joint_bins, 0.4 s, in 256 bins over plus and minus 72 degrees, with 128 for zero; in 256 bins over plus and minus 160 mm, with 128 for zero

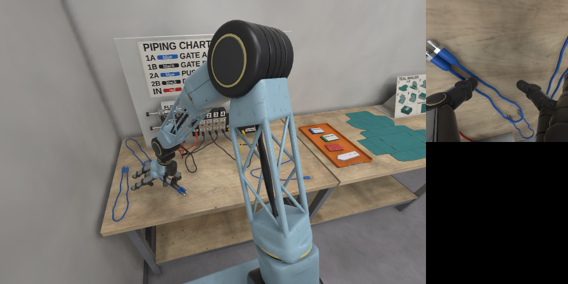R joints -2 28 24 120 -9 21 -55, 615 264 35, 16 21 -97, 6 97 22, 77, tips 0 -50 175, 30 124 157, 0 50 178, -30 124 157. Torso joints 469. Base. Head -16 40. Camera 22 180 750, 74 -21 -64, -28 -96 0

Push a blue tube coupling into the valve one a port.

131 122 130 138 129 123 128 136 128 126 128 128 128 128 128 128 128 128 128 128 128 128 128 128 128 128
